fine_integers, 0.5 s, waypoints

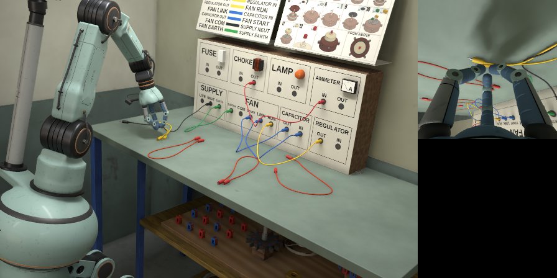R 406 104 53, 18 -25 -95, 98 12 15, 8, tips 0 -12 147, 10 6 146, -10 6 146. Base. Camera -693 -1259 630, 67 66 -34, 72 -69 7
40567,10428,5285,18979,21034,-932,786,0,-1220,14670,1015,585,14631,-1034,583,14619,0,0,0

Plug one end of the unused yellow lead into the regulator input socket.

39694,9506,3896,20143,19969,-1178,828,0,-1201,14611,1075,623,14587,-1063,612,14636,15,4,-1
